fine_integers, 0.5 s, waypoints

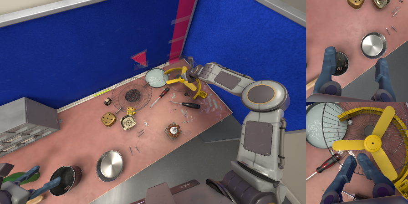R 578 -335 155, 55 3 -83, 15 -99 7, 3. L 241 342 307, 36 -22 -91, -62 -78 -5, 72. Base. Head -17 66. Camera 217 -17 715, 39 -12 -91, -29 -96 0
57808,-33505,15480,29771,2576,9056,270,24051,34182,30661,28086,-9991,6417,7200,0,0,0,-2918,11487

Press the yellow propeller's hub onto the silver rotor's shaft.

59243,-34959,14247,29612,-348,8806,3923,24041,34181,30658,28088,-9992,6417,7200,-2,-2,-1,-2914,11487
